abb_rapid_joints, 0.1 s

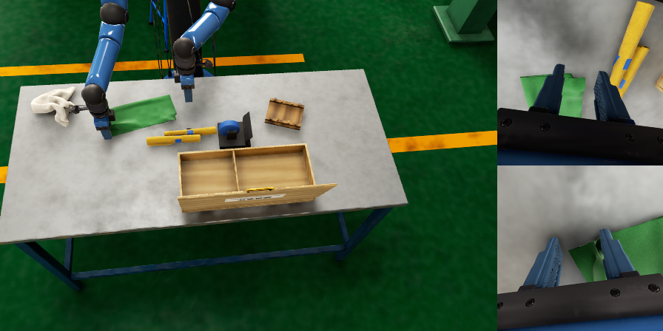R joints 18 25 57 0 -82 -108, 553 -369 882, 0 0 -100, -100 0 0, 50. L joints -34 17 86 -4 -96 -57, 489 -41 977, 13 -1 -99, 99 0 13, 40. Torso joints 836. Base. Camera 1534 -88 2312, -46 15 -88, 18 98 8
T_ROB_R: MoveAbsJ [17.9,25.1,56.7,-0.2,-81.7,-108.1], vmax, fine, tool0;
T_ROB_R: g_MoveTo 49.9;
T_ROB_L: MoveAbsJ [-34.0,16.6,86.4,-4.1,-96.4,-56.9], vmax, fine, tool0;
T_ROB_L: g_MoveTo 39.9;
Set_torso [836.0];
Set_base [0.0,0.0,0.0];

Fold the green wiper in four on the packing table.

T_ROB_R: MoveAbsJ [17.8,24.3,58.0,-0.2,-82.2,-110.1], vmax, fine, tool0;
T_ROB_R: g_MoveTo 40.9;
T_ROB_L: MoveAbsJ [-34.0,16.6,86.3,-4.0,-96.3,-56.9], vmax, fine, tool0;
Set_base [0.0,0.1,0.0];
